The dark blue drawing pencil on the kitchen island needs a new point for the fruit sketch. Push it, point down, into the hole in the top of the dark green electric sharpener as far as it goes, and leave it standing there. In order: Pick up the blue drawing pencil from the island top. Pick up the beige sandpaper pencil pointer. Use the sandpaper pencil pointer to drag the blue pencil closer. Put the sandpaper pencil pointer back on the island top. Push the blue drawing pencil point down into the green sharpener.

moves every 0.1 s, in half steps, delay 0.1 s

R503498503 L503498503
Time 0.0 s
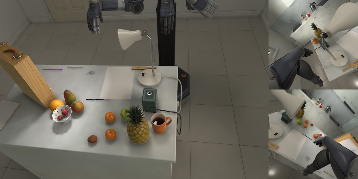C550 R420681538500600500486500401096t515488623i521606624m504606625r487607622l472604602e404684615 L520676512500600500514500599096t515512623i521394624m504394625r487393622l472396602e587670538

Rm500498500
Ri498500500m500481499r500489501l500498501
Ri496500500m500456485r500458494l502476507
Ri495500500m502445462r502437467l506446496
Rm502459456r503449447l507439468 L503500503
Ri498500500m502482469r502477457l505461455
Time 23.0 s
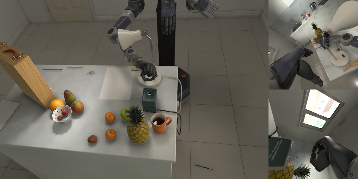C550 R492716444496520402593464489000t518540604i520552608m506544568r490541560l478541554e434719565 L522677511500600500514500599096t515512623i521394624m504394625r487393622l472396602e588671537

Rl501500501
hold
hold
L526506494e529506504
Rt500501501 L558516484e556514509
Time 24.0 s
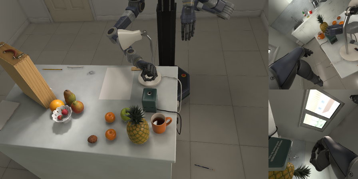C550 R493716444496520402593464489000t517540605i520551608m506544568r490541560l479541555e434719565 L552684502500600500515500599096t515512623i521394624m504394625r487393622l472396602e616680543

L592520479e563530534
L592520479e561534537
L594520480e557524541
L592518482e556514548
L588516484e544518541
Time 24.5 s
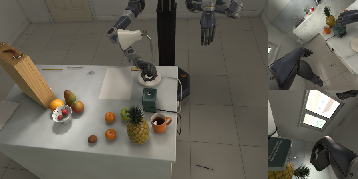C550 R493716444496520402593464489000t517540605i520551608m506544568r490541560l479541555e434719565 L575690496500600500515500599096t515512623i521394624m504394625r487393622l472396602e630686552

L573512489e529520528
L553508493e520518520
L528504498e511506512
L507500501e502502501
Le498498499
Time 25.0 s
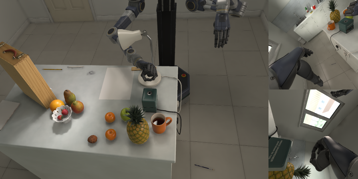C550 R493716444496520402593464489000t517540605i520551608m506544568r490541560l479541555e434719565 L590692493500600500515500599096t515512623i521394624m504394625r487393622l472396602e639690560

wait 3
Rt501500500
L497498503
L496496505
hold
hold
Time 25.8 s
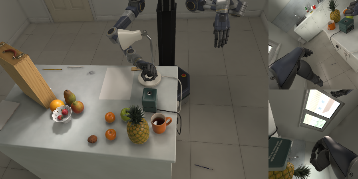C550 R493716444496520402593464489000t518540605i520551608m506544568r490541560l479541555e434719565 L590692493500600500514500599096t515512623i521394624m504394625r487393622l472396602e639690560

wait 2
Lr500502500
Li501500500m501500500r500520501l501508504
Li502500500r501551487l503537506
Ri500499499 Li502500500m502500500r502562458l507561486
Lr502542447l506553460
Lr502515462l505527456
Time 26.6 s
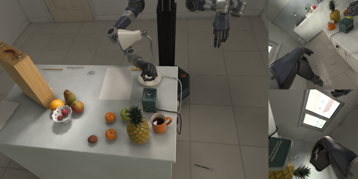C550 R493716444496520402593464489000t518540605i520551608m506544568r490541560l479541555e434719565 L589692493500600500514500599096t515512623i523395624m505394625r488445607l474435607e639689560

Ll501504474
Ll500500491
R498500506 L497500503499500502500t500496501i501507501m500504500r500500497l500499494
R488506524504504495500t499494502i499505500m500500502r500500501l500499501 L487512509489498504500t500488501i501515501m500512500l500500496
R478514544508508488500t498485503i498517501r500499503l500500502 L473526516479498506500i500514501m500512500
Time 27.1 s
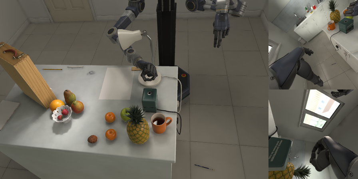C550 R493716444496520402593464489000t518540605i519552608m506544568r490541560l479541555e434719565 L589692493500600500514500599096t515511623i523396625m506395625r490460569l479461562e639690560

R471524562513514482500t497479502i497520500m500500502r500498503l500500503 L457536519472500511500t500487500i500511500m500512500r500500499
R467534572517518480500t498483500i498519499m500500502r500499503l500500502 L449542517468500512500t500488500i500511500m500512500
R464542575520520477500m500500504r500500502l500500502 L443544514468504515500t500487500i500511500m500512500
R466546576522520477500t501496499 L440546514468508515500t500487500i500511500m500512500
R470546577524520481500r500501502l500499501 L439546516470510516500t500488500i500512500m500512500e493586523
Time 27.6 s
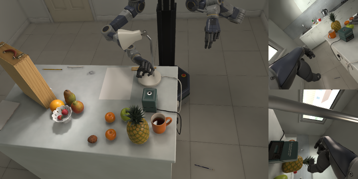C550 R485724461487534407583452471026t515518607i517575607m507544572r490540564l478540558e422721578 L577702496489596475513527595060t515491624i524418626m506415625r490460566l479461560e642707565

R472542579527520484500t501500500 L439544519472514518500t500490500i500505500m500511500e489588531
R476536577529520485500 L439542521474516517500t500498500i500505500m500505500e484592534
R480534572529520485500l501500501 L441542523474518517500t500498500m500504500
R484530565527520487500 L441540523476522516500t500501500m500501500
R486524562527520487500 L441540526478524516500t500493499i499504499m500504499r500500499l500500499
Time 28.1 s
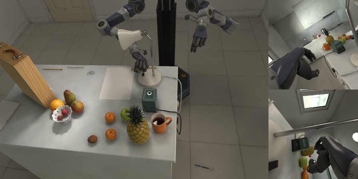C550 R478736482479558421566450445028t516517607i516577607m506544574r490540566l478539559e413716590 L560714500470583454518553583037t515480624i524429626m506428625r490460566l479461560e638732573

R489520556529518485500e488464508 L443538530480526517500t500497500i500500499m500501500r500499500l500499500
R490518552529518485500 L443538533481526516500t500495499i500502499m500503499r500500499e474560567
R488516548529520485500 L446536535480528514500t500501500i500498500m500499500r499500500l500500501e482540564
R491514545527520484500 L447536536481528516500e496522557
R492514540527520484500 L449536538483528514500e514498541
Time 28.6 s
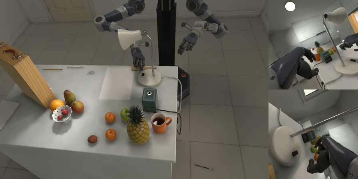C550 R474743498476579444547459422028t516517607i516577607m506544574r490541566l479539560e409709593 L543724508446567449528571565029t515475624i524431625m506431625r490460566l479460560e630751591

R492514540527520484500 L448536542483528514500e533472520
R491514537526522483500 L449540543483528514500r501500500e545452500
R491514535524522484500 L451544548481528516500e545446478
R490516533524520484500 L450548552478524516500e529458467
R490516533526520483500 L446552559477522517500e506484466
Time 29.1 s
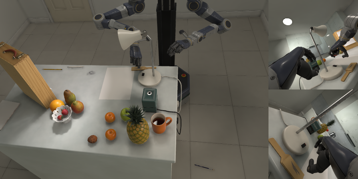C550 R472748509482593469524474407028t516517607i516577607m506544574r490541566l479539560e409706594 L528735519426550455531585543032t515477624i523430625m506430625r490460566l478461560e638745595

R490520533524522481500 L446558559476516519500e481514476
R489522531523522483500 L446564562473512522500
R491526526522520484500 L448566561473506522500
R493528523517516486500 L450566555473500522500
R496530517512512489500 L454564545475494523500
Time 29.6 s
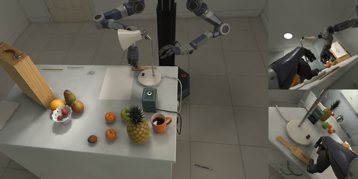C550 R470755519495600493502493400028t516517607i516577607m506544574r490541566l479539560e408708596 L513751535413525457518597518032t515477624i523430625m506430625r490460566l478461560e632750591

R496528510508508494500 L454558535476490522500
R499516504 L459544517483490517500
L466528505491494511500
L482512500496496505500
hold
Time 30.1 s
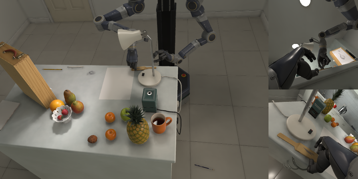C550 R469760521500600500496500400028t516517607i516577607m506544574r490541566l479539560e408712598 L501764542415501448500600501032t515477624i523430625m506430625r490460566l478461560e612764595

hold
hold
hold
L502500501
R502502501
R502506501
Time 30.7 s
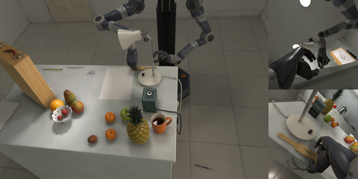C550 R469760521500600500496500400028t516517607i516577607m506544574r490541566l479539560e408711597 L501764542415500447500600500032t515477624i523430625m506430625r490460566l478461560e611765596

R502510501
R502510501
R502510501
R502510501
R502510501
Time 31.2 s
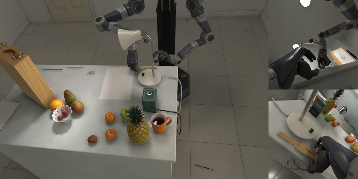C550 R469763521500600500496500400028t516517607i516577607m506544574r490541566l479539560e409713598 L501764542415500447500600500032t515477624i523430625m506430625r490460566l478461560e611765596

R500510503
R500508503
R502508501
R502508501e500496497
R503508503e501496496
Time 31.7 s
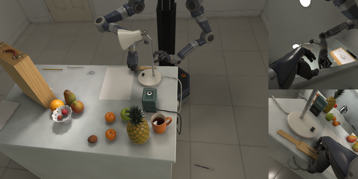C550 R469766521500600500496500400028t516517607i516577607m506544574r490541566l479539560e409715598 L501764542415500447500600500032t515477624i523430625m506430625r490460566l478461560e611765596

R502498501e503508500
Re503508500
hold
hold
hold
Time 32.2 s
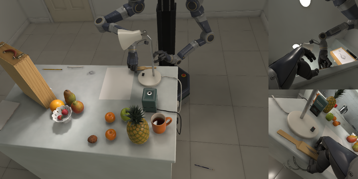C550 R469766521500600500496500400028t516518607i516577607m506544574r490541566l479539560e409715598 L501764542415500447500600500032t515477624i523430625m506430625r490460566l478461560e611765596

hold
Rt501505500i500495501
hold
Ri500495500
Rt500502500i501495500
Ri501495500
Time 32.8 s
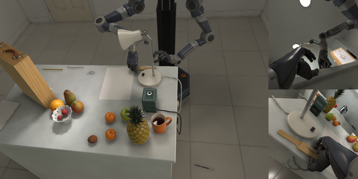C550 R469766521500600499496499400021t517522607i517571608m506544574r490541566l479539560e409715598 L501764542415500447500600500032t515477624i523430625m506430625r490460566l478461560e611765596

Rt500499500i501495500
Ri500499500
Rt500503499i500498499m500500499r500500499l500500499
Rm500500497r500500497l500500497
Rt500505499i500496499
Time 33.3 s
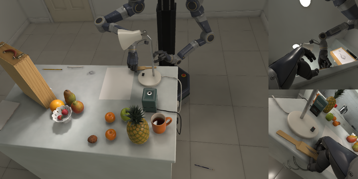C550 R469766521500600500496500400018t517523606i517568608m506544573r490541566l479539559e409715598 L501764542415500447500600500032t515477624i523430625m506430625r490460566l478461560e611765596

Rt500504499m500500497r500500497l500500497
Rt500505499i501494498m500500497r500500497l500500498
Rt500506498i501493497m500500497r500500497l501501498
Rm500500497r500500497l501501498
Rt500507497i501492497m500500497r500500497l500501498
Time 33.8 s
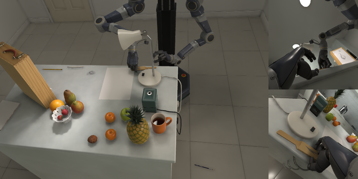C550 R469766521500600499496499400018t517524607i517568608m507544568r490540561l479540555e409715598 L501764542415500447500600500032t515477624i523430625m506430625r490460566l478461560e611765596

R499498502
R493494502m500500497r500501497l500500498
R489492501500494500500
R487492500500484500500m500501498l500501498
R487494500500478500500
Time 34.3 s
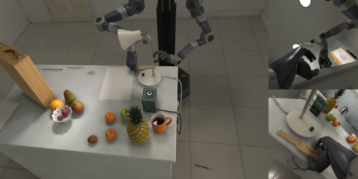C550 R467765521500600500499500400017t517524607i517568608m507544564r490541557l479541552e408714599 L501764542415500447500600500032t515477624i523430625m506430625r490460566l478461560e611765596

R490496499500476500500m500501499r499501499
R493498499500476500500
R493500499500476500500
R490500499500476500500
R493498499498476499500
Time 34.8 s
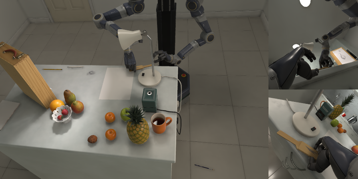C550 R464765520500600500522500402018t517524607i517568608m507545563r490542556l478542551e406711604 L501764542415500447500600500032t515477624i523430625m506430625r490460566l478461560e611765596

R494500498498476499500e496490507
R494500498500476500500
R496500499500476500500
R496500499500476500500
R498502499500480500500
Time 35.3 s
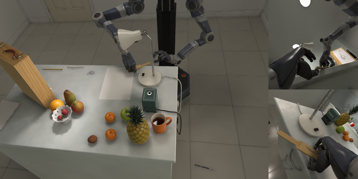C550 R462765519500600500544500410018t517524607i517568608m507545563r490542556l478542551e405709606 L501764542415500447500600500032t515477624i523430625m506430625r490460566l478461560e611765596

R500504497500486500500
R501502498500490500500
hold
hold
L491498495t500497500i500502500m500503500
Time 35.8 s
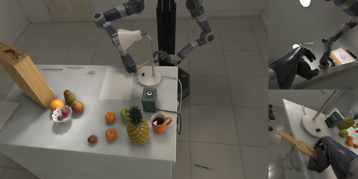C550 R462766518501600500553500415018t517524607i517568608m507545563r490542556l478542551e406710606 L501764542415500447500600500032t515477624i523430625m506430625r490460566l478461560e611765596

L481498489500498500500t500496500i500503500m500504500
L473498485m500504500
L470496482499498502500t500497500i500503500m500503500
L472498484t500497500i500503500
L476500485t500501500i500499500m501500500
